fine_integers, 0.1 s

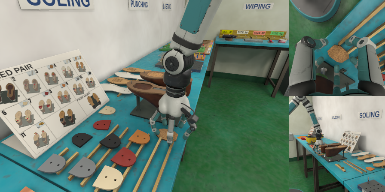R 442 -98 836, 0 0 -100, 99 -16 0, 83, tips 0 -50 147, 47 -15 147, 29 40 147, -29 40 146, -47 -15 147. Base. Camera 356 332 1209, 36 -80 -48, -92 -40 -1
44203,-9787,83611,23948,20309,42,8309,0,-4963,14653,4670,-1536,14665,2915,3996,14684,-2910,4008,14647,-4652,-1517,14658,0,0,0

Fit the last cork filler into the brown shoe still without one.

45626,-10079,83628,23942,20310,47,8335,0,-4991,14668,4705,-1546,14671,2894,4028,14697,-2896,4023,14703,-4662,-1526,14723,-10,14,0
